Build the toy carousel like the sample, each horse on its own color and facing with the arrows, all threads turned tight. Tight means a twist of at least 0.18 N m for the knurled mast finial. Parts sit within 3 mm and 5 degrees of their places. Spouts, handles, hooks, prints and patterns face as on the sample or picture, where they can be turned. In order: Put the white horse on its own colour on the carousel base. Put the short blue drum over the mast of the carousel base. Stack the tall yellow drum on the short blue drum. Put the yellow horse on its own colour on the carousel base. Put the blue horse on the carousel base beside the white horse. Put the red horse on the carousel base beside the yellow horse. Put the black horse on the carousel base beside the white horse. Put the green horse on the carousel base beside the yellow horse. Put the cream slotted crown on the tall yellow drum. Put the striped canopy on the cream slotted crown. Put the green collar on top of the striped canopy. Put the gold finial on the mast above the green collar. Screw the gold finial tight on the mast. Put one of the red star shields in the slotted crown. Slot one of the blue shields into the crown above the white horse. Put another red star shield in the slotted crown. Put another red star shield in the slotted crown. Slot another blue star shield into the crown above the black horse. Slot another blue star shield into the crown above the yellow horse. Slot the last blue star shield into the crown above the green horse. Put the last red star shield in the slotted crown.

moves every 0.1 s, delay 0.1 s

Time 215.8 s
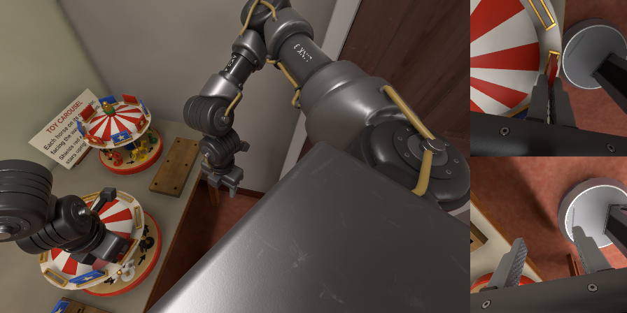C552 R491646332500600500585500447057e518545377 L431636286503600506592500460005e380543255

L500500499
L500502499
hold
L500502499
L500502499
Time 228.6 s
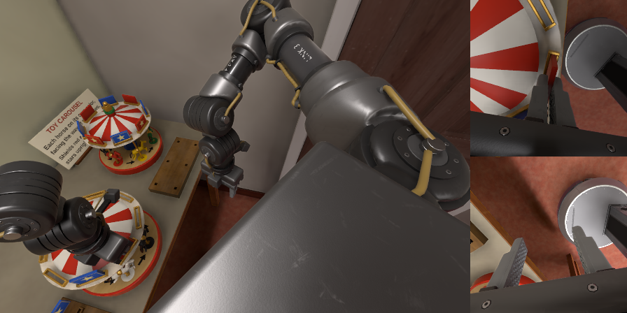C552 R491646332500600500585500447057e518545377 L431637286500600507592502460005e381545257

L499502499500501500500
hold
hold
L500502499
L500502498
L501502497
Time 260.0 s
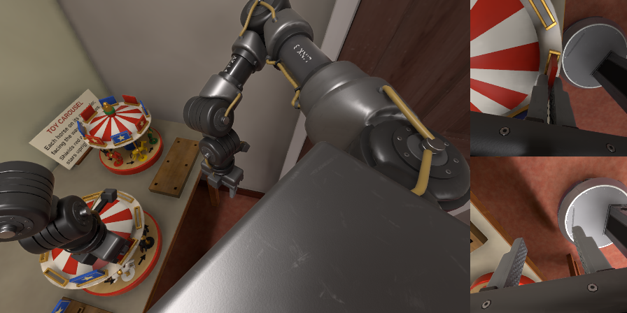C552 R491646332500600500585500447057e518545377 L430638286503600506591499459005e379545255

hold
L501502499
hold
hold
L501501499500499499500
L502501500
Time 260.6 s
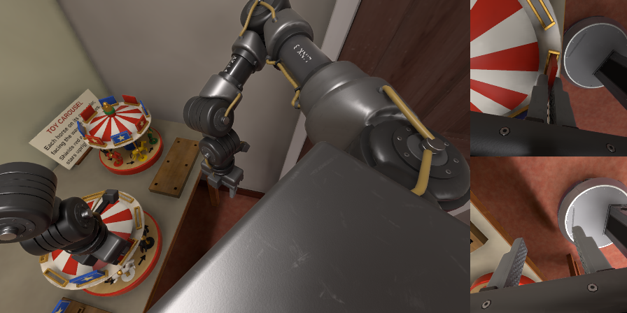C552 R491646332500600500585500447057e518545377 L430638286502600506591500458005e380545256

L503502500
hold
L504502499
L505501499
L506501498
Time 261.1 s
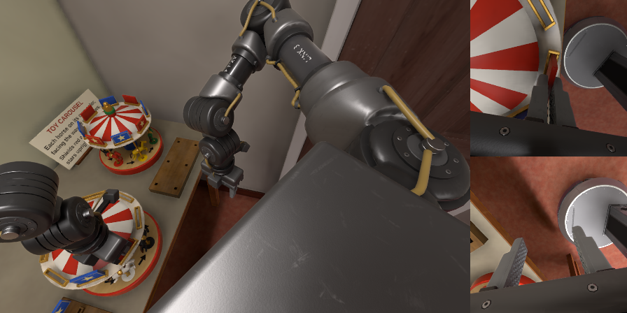C552 R491646332500600500585500447057e518545377 L431638286502600506591501459005e380545256

L506502498
L504502498500501499500
L503501498500501500500
L502501499500501501500
L501501499499500501500
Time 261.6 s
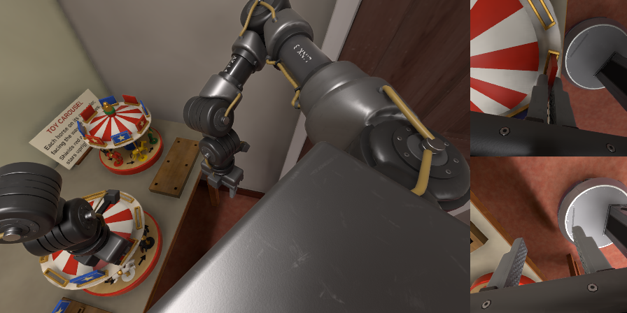C552 R491646332500600500585500447057e518545377 L431638286500600507591502460005e381544257

L500500499
L500499499499499500500
L499498500500498500500
hold
L500499500500500500500
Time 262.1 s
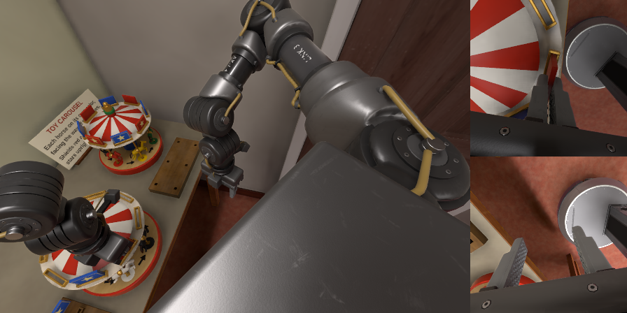C552 R491646332500600500585500447057e518545377 L431638286499600506592503461005e382544257

L500501500
L500502500
L500503500500501500500
hold
L500503500
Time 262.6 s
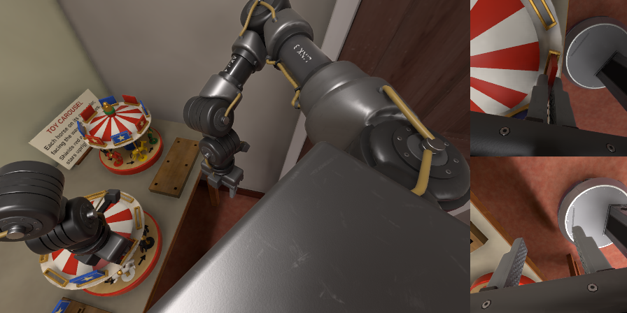C552 R491646332500600500585500447057e518545377 L431638286500600505592503460005e382544257

hold
hold
L499503500501501500500
hold
L499502500
hold
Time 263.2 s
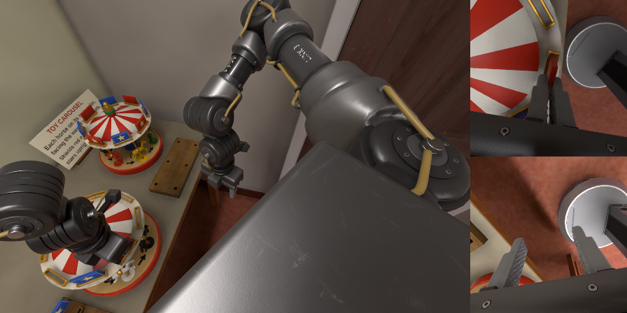C552 R491646332500600500585500447057e518545377 L431638286499600506591503459005e381544258

L500502499
L499502499
hold
L499502498
L499501497
L498502496
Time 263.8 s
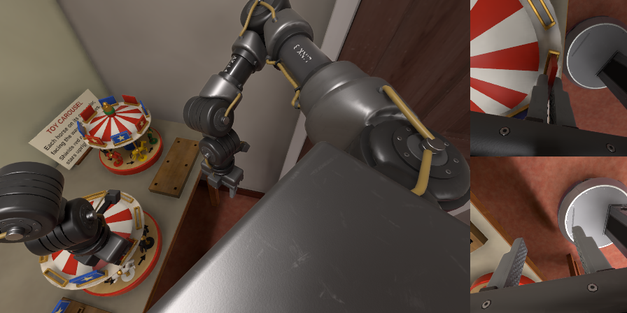C552 R491646332500600500585500447057e518545377 L431638286499600506591503459005e381544257

hold
L497502495
L496502494
hold
hold
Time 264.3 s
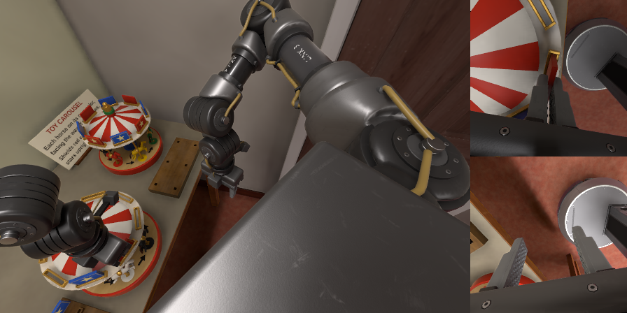C552 R491646332500600500585500447057e517545376 L430638285500600508591503459005e380544256

L497503497
L498503498499500501500
L498502498501500500500
L499501499
L500500500
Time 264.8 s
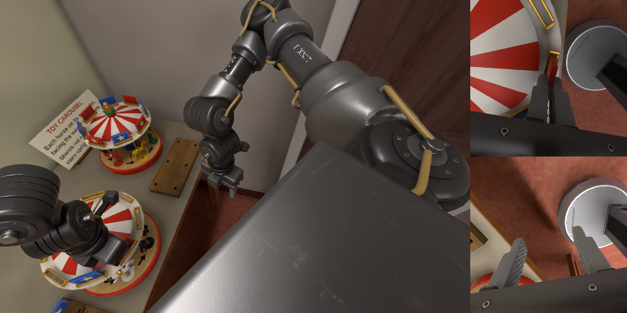C552 R491646332500600500585500447057e517545377 L430638286500600508591503459005e380545256

L500499500
L501499501
L501500501
L501502500
hold
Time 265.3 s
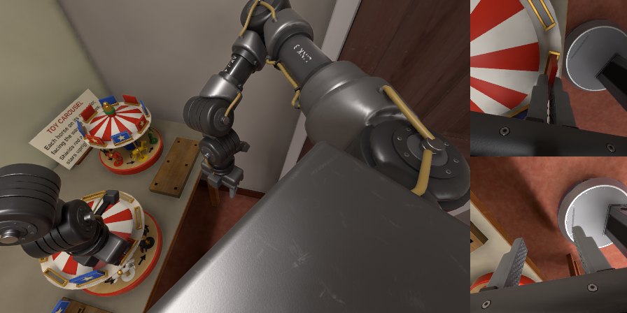C552 R491646332500600500585500447057e518545377 L431638286500600508591503459005e381545257

L500503500
hold
L503502502
L504502503
L503502502
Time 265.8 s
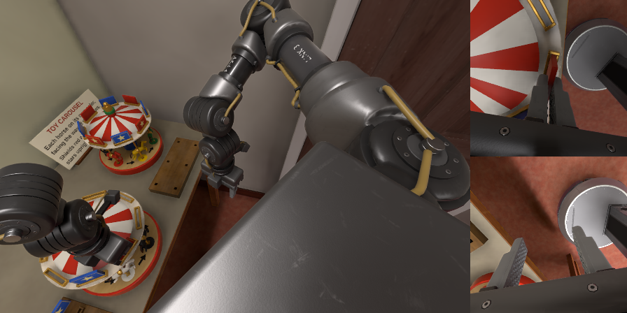C552 R491646333500600500585500447057e518545377 L431638286499600508591504459005e381545257

L503501501
L502500500501501499500
L502499500
L501498499
L500498499
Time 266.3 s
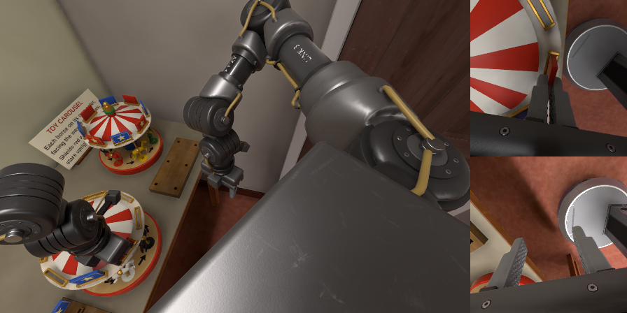C552 R491646332500600500585500447057e518545377 L431638286499600508591504459005e382544257

L500499499500499499500
L501501500
L501503500500499500500
L501503500
hold
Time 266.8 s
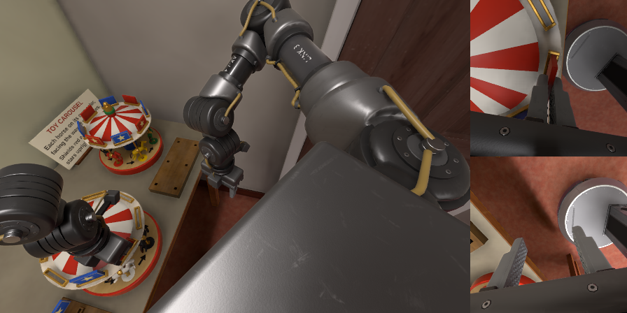C552 R491646332500600500585500447057e518545377 L431638286500600508592504460005e381545257

L500502499500501499500
hold
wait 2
L499502498
L498502498
hold
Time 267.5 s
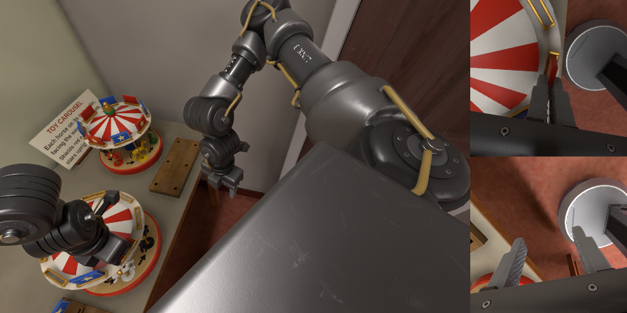C552 R491646332500600500585500447057e518545377 L431638286500600508591503459005e380545256

L497502498
L496502498
hold
L495502499
L494502500
